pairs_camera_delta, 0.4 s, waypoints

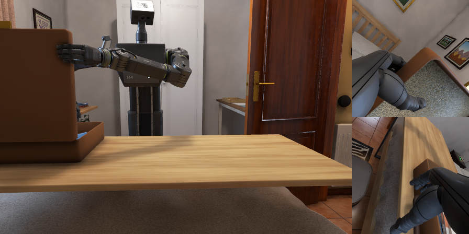R -547 -8 1268, 0 99 15, 93 6 -37, 80, tips 13 -7 104, 18 86 105, 3 86 106, -11 86 102, -23 84 88. L -364 -215 776, -98 3 -21, -21 -9 97, 50, tips 13 -8 105, 18 -71 106, 3 -71 105, -10 -71 102, -23 -72 91. Base. Camera 1090, 0 -99 -15

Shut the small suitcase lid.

R: position x=+0 y=+0 z=+0 grip=-1 thumb thumb_x=+0 thumb_y=+0 thumb_z=+0 index index_x=+0 index_y=-1 index_z=+0 ring ring_x=+0 ring_y=+0 ring_z=+0 little little_x=+0 little_y=+0 little_z=+0 | L: position x=+0 y=-3 z=+34 rotation rx=-6.7 ry=+3.1 rz=+0.1 grip=-1 thumb thumb_x=+0 thumb_y=+0 thumb_z=+0 index index_x=+0 index_y=+0 index_z=+0 middle middle_x=+0 middle_y=+0 middle_z=+0 ring ring_x=+0 ring_y=+0 ring_z=+0 little little_x=+1 little_y=+1 little_z=+0 | base forward=+0 left=+0 turn_left=+0.0
